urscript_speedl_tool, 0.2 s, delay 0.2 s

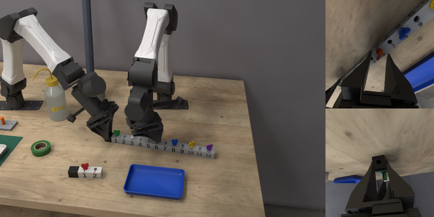R -185 690 834, 60 79 -14, 22 0 98, 25. L -10 664 797, 0 100 -1, 35 -1 -94, 32. Camera 710, 1 57 82, 100 -1 0

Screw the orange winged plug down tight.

speedl(in_tool([0.000, 0.000, 0.000, 0.00, 0.00, 0.00]), a=5) # right
rq_move(206) # right
speedl(in_tool([0.001, 0.006, -0.002, 0.00, 0.00, -2.27]), a=5) # left
rq_move(145) # left
